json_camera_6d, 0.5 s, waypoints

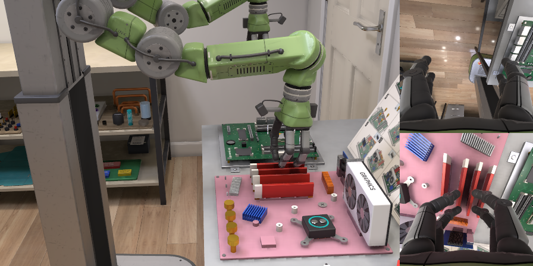R 203 59 1108, -7 92 39, -24 -39 89, 20, tips 18 -18 147, 18 18 147, -18 18 147, -18 -18 147. L 191 -248 1569, 4 91 40, 6 40 -91, 126, tips 18 74 147, 18 -74 147, -18 -74 147, -18 74 147. Base. Camera 588, -4 -91 -41
{"right": {"position": [0.203, 0.059, 1.108], "rotation": [-0.969, 0.027, -0.245, -0.235, -0.395, 0.888], "gripper": 0.020, "thumb": [0.018, -0.018, 0.147], "index": [0.018, 0.018, 0.147], "middle": [-0.018, 0.018, 0.147], "ring": [-0.018, -0.018, 0.147]}, "left": {"position": [0.191, -0.248, 1.569], "rotation": [0.997, -0.062, 0.042, 0.064, 0.402, -0.914], "gripper": 0.126, "thumb": [0.018, 0.074, 0.147], "index": [0.018, -0.074, 0.147], "middle": [-0.018, -0.074, 0.147], "ring": [-0.018, 0.074, 0.147]}, "base": [0.000, 0.000, 0.000]}

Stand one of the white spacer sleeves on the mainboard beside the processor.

{"right": {"position": [0.190, 0.111, 1.014], "rotation": [-0.935, 0.021, -0.354, -0.336, -0.370, 0.866], "gripper": 0.021, "thumb": [0.018, -0.018, 0.147], "index": [0.018, 0.018, 0.147], "middle": [-0.018, 0.018, 0.147], "ring": [-0.018, -0.018, 0.147]}, "left": {"position": [0.191, -0.248, 1.568], "rotation": [0.997, -0.062, 0.042, 0.064, 0.403, -0.913], "gripper": 0.126, "thumb": [0.018, 0.074, 0.147], "index": [0.018, -0.074, 0.147], "middle": [-0.018, -0.074, 0.147], "ring": [-0.018, 0.074, 0.147]}, "base": [0.000, 0.000, 0.000]}
